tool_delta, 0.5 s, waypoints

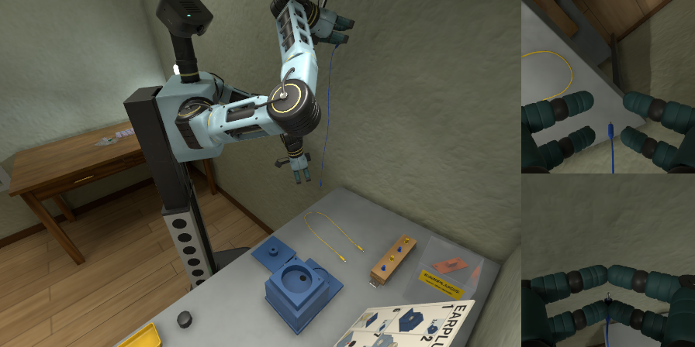R 243 72 821, 79 42 45, 49 0 -87, 0, tips 19 -7 109, 19 6 109, -19 7 108, -19 -7 109. L 133 581 798, 24 97 0, 0 0 100, 22, tips 19 19 109, 19 -19 109, -19 -19 109, -19 19 109. Base. Camera 697, -4 55 83, 100 8 0

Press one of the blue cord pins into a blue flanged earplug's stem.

R500500500t500501499i500498499m500498499r500502499 L449502539501498500501t500500500i500500500m500500500r500500500 B500500500
